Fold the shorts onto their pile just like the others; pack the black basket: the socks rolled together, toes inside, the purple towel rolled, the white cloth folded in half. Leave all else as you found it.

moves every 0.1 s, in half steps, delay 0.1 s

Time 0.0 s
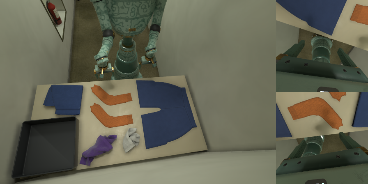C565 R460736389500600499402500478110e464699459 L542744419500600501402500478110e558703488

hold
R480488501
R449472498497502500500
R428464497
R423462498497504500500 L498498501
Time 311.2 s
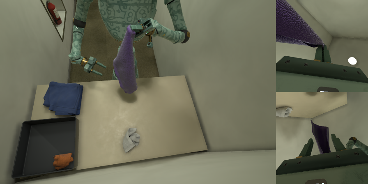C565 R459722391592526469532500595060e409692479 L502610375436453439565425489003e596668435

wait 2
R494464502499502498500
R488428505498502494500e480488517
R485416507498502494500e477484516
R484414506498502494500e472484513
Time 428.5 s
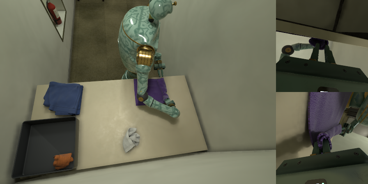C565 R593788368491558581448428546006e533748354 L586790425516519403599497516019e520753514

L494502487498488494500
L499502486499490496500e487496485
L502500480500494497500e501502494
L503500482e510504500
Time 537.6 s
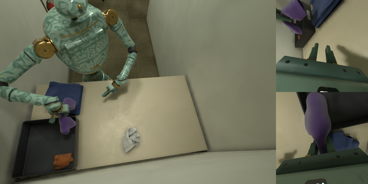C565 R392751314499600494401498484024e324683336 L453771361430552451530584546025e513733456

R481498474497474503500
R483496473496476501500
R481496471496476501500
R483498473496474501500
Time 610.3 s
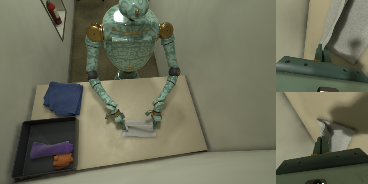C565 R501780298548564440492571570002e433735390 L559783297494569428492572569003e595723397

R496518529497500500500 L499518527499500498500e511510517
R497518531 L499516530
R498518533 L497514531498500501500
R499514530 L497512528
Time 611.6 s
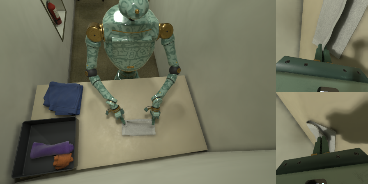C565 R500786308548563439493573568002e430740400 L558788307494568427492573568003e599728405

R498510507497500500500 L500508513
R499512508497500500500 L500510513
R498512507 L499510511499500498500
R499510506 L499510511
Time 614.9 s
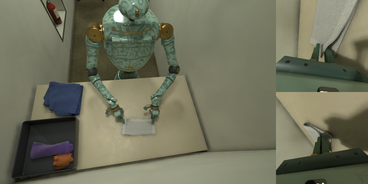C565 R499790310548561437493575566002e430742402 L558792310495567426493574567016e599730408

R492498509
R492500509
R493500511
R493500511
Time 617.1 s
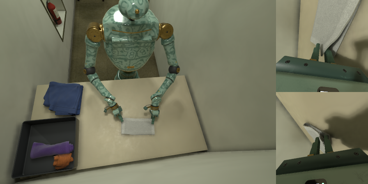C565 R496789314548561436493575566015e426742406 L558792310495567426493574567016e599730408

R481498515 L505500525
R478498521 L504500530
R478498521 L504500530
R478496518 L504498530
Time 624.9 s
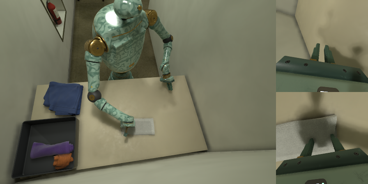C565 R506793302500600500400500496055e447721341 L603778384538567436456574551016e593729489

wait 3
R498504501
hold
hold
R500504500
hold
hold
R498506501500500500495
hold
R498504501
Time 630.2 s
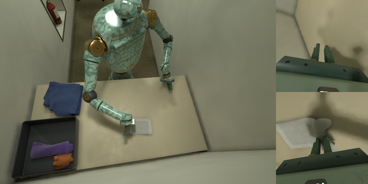C565 R509779303512599501401512495011e439718339 L603778384538567436456574551016e593729489

R507468502501500492500
R507468502502500490500
R506466501501498489500
R507468502500498490500
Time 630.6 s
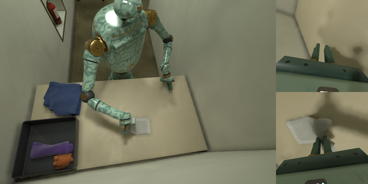C565 R510773303518598502402519495011e437716338 L603778384538567436456574551016e593729489

R507468502501500492500
R506468501501500492500
R504480502
hold
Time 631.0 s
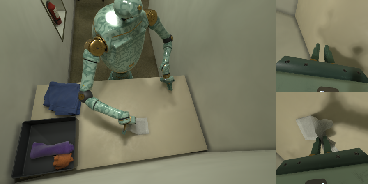C565 R511767304525597502403525494010e434714337 L603778384538567436456574551016e593729489

hold
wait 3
R500498500
R500492500500500497508
R500478500501500492500
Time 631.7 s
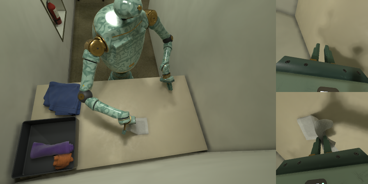C565 R511767304525597502403525494010e434714337 L603778384538567436456574551016e593729489

R498466501501498489504
R500460503501498489500
R500460503500500487492
R498460501501500486500
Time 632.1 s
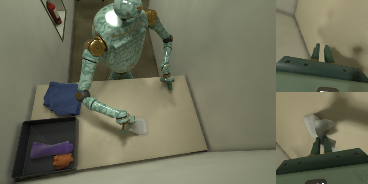C565 R511760304531595503405531493012e430712337 L603778384538567436456574551016e593729489

R497462503503500487497
R497462503501500489500
R496464501500498487496
R496464501501498486500
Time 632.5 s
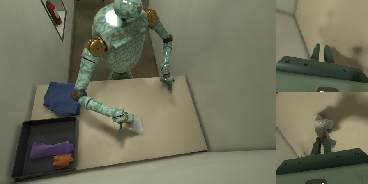C565 R511752304540592503409540494010e425709337 L603778384538567436456574551016e593729489

R494464502501500489500
R494464502501500489500
R493464501500498487500
R493466501501498486500
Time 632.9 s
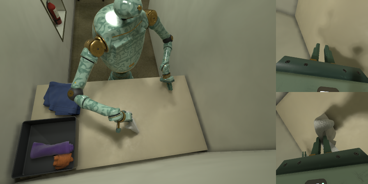C565 R510744304548588504413548494010e420706337 L603778384538567436456574551016e593729489

R491466502503500487500
R491466502501500489500
R490466503501498489497e479492507
R487468503501498489497
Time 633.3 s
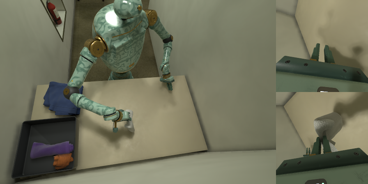C565 R508736305557582505418557493009e414702339 L603778384538567436456574551016e593729489

R486468501500498487497
R483468501501498489497
R480468501501498489497
R480468501501498489497
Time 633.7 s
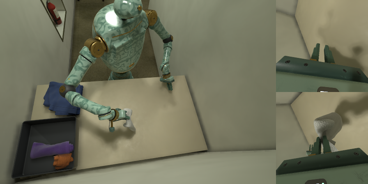C565 R505730305563578506423563493008e410700340 L603778384538567436456574551016e593729489

R480468501503498487497
R477468501501498486497
R474470500500500487497
R474472500501500489497
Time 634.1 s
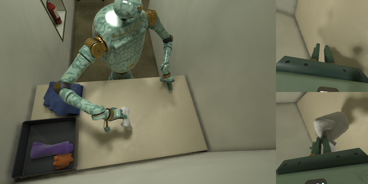C565 R500724305569572507429570493008e403695342 L603778384538567436456574551016e593729489

R474470500503498487497e474480516
R474472500501498489497
R477476501501498492497
R488486502501498494497
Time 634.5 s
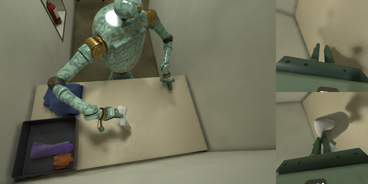C565 R494718305575566508435575493008e397689346 L603778384538567436456574551016e593729489

R498496501500500497497
R500500500500500500497
R500500500500500500497
R498498501499500498497
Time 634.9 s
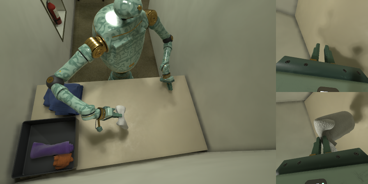C565 R493716305576564509436577493008e396689347 L603778384538567436456574551016e593729489

R500498503500500497497
R501500502
R500500500500500500497
R500498500500500500497
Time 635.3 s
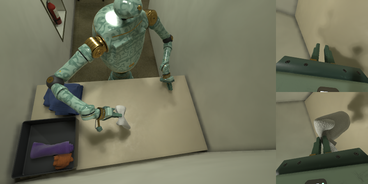C565 R493716305577563509437577493008e396689347 L603778384538567436456574551016e593729489

R500498500500500500497
R500500500500500500497
hold
hold
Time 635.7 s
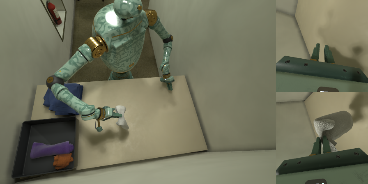C565 R493716305576564509436577493008e396689347 L603778384538567436456574551016e593729489

hold
hold
hold
hold
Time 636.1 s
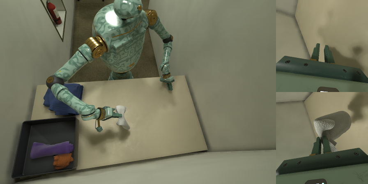C565 R493716305576564509436577493008e396689347 L603778384538567436456574551016e593729489

hold
hold
hold
hold
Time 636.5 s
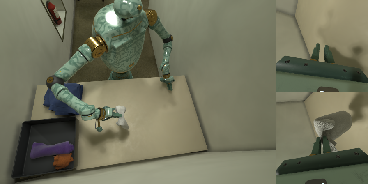C565 R493716305576564509436577493008e396689347 L603778384538567436456574551016e593729489

hold
hold
hold
hold
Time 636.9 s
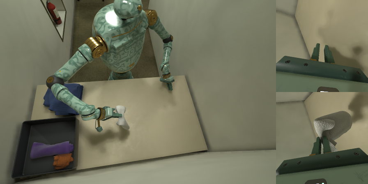C565 R493716305576564509436577493008e396689347 L603778384538567436456574551016e593729489

hold
hold
hold
hold
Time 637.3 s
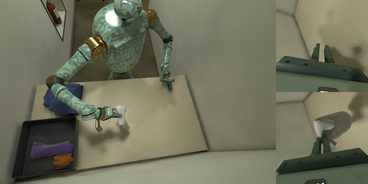C565 R493716305576564509436577493008e396689347 L603778384538567436456574551016e593729489

hold
hold
hold
hold
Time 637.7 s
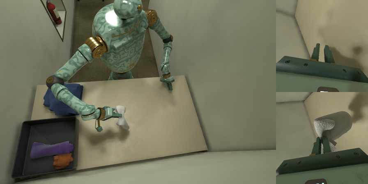C565 R493716305576564509436577493008e396689347 L603778384538567436456574551016e593729489

hold
hold
hold
B498498500
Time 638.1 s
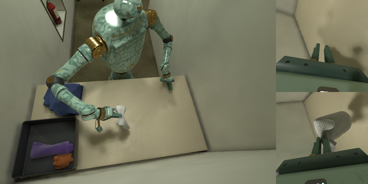C565 R493716305576564509436577493008e396689347 L603778384538567436456574551016e593729489

B495494500
B491488500
R496498501 B488482500
B484477500
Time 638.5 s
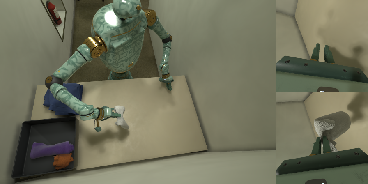C565 R490716305576564509436577493008e393689346 L600778383538567436456574551016e590729489

B481474500
B478470500
B476468500
B474466500
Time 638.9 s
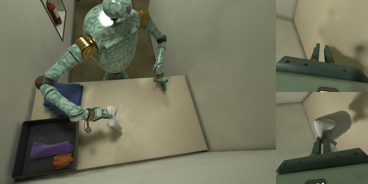C565 R474716303576564509436577493008e374689345 L584778382538567436456574551016e572729487

B474465500
B474464500
B474464499
B475466499
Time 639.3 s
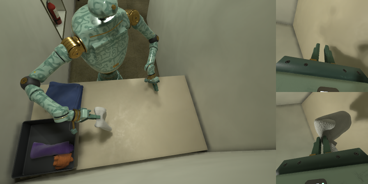C565 R457716302576564509436577493008e360689343 L567778380538567436456574551016e558729486

B477468500
B479472500
B482476500
B486480500
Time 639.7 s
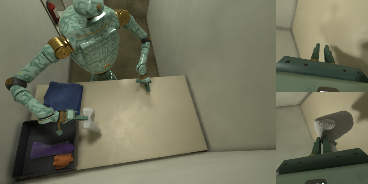C565 R440716300576564509437577493008e343689342 L550778379538566436456574551016e540729484

R503498500500500500497 B489485500
B493491500
B497496500
hold
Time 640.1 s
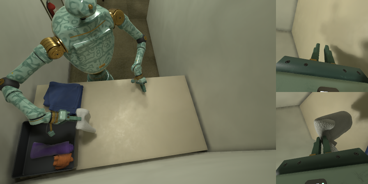C565 R431716299576564509436577493008e334689341 L541778378538566436456574551016e532729483

hold
hold
hold
R489490499500500497508
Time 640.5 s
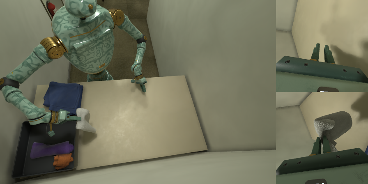C565 R431716299576564509436577493008e334689341 L542778378538567436456574551016e532729483

R479480497499500496505
R473476496501500494500
R473478496502500496492
R473480496502500496497
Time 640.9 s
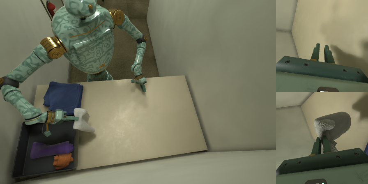C565 R428713298578562508438578493009e333690343 L541778378538567436456574551016e532729483

R473482496
R473486496499500496497
R472490497501500494500
R471494496502498496497
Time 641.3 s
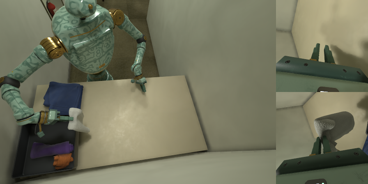C565 R422709297579560508440580493008e332693346 L541778378538567436456574551016e532729483

R471496496500498497497
R466498497499500498497
R463500497500500500497
R461500496500500500497
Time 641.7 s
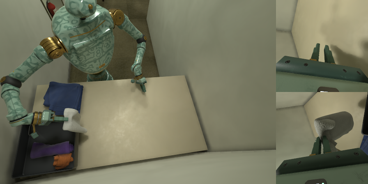C565 R414708296581558509442581493008e330697349 L541778378538567436456574551016e532729483

R461498496500500500497
R461500496500500500497
R461500496500500500497
R461500496500500500497
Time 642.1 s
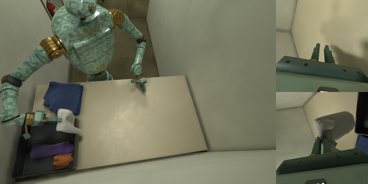C565 R406708295581559509442581493008e329699351 L541778378538567436456574551016e532729483

R462500498
R465500498
R466500497
R470500499500500500497
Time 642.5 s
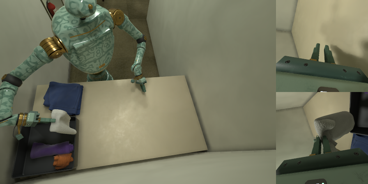C565 R398709294581559509442581493008e328700353 L541778378538567436456574551016e532729483

R476500499500500500497
R480500498
R486502499
R492502499
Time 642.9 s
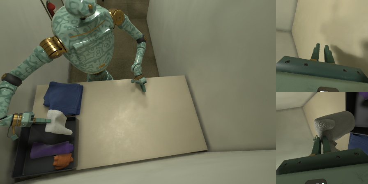C565 R392709294580559509442581494008e327700355 L541778378538567436456574551016e532729483

R496504501
R497512500500500503500
R497518500
R497522500500500503500
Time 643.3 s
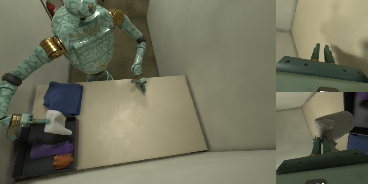C565 R391711294580560509441580493008e327700355 L541778378538567436456574551016e532729483

R498528501500500503500
R498534501500500503500
R498538501500500503500
R498540501500500503500
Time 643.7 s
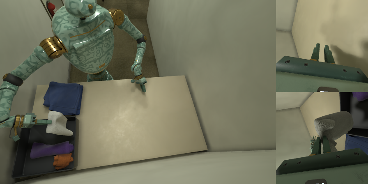C565 R390718294578562509439579493008e327703356 L541778378538567436456574551016e532729483

R497542500498500504500
R497544500
R498540501500500503500
R498526501
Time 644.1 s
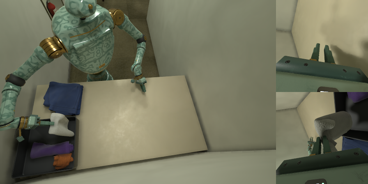C565 R390726293577563508437578493008e328705357 L541778378538567436456574551016e532729483

hold
hold
hold
hold
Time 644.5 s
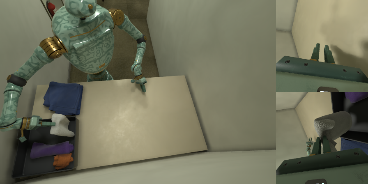C565 R390730294576564508436577493008e328707358 L541778378538567436456574551016e532729483

hold
hold
hold
hold
R512510505500500500506
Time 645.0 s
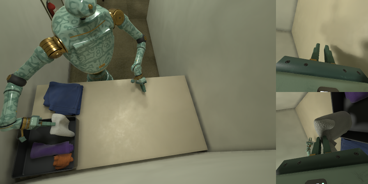C565 R390730294576564508436577493008e328707358 L541778378538567436456574551016e532729483

R522520511498500501492
R522524511e511524507
R515524509500500500497
R508524506501500502500
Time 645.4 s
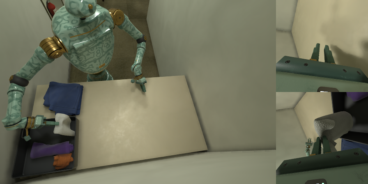C565 R394735295576564508436577493008e330711359 L541778378538567436456574551016e532729483

R502524506500500503500
R493524504498500507500
R483524501498500510500
R476524499499500511500
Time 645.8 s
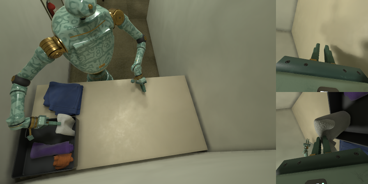C565 R393740296573568508433574492008e330712360 L541778378538567436456574551016e532729483

R472524497499500511500
R472524497499500511500
R475524498499500511500
R477522498499500508500
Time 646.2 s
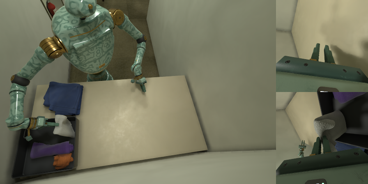C565 R387746295568573507427568492008e330711361 L541778378538567436456574551016e532729483

R477522498499500508500
R476524499499500511500
R477524501499500511500
R477524501499500508500
